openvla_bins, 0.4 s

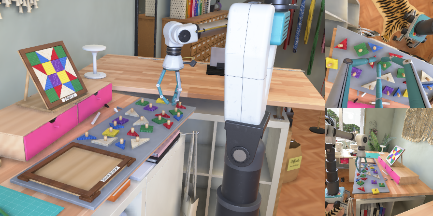R 37 -24 1424, -4 93 35, -52 29 -81, 16, tips 0 -16 198, 12 7 198, -12 7 198. Base. Camera 572, 4 -93 -36

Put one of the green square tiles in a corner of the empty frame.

105 144 118 127 133 130 39 128 128 128 128 128 128 128 128 128 128 128 128
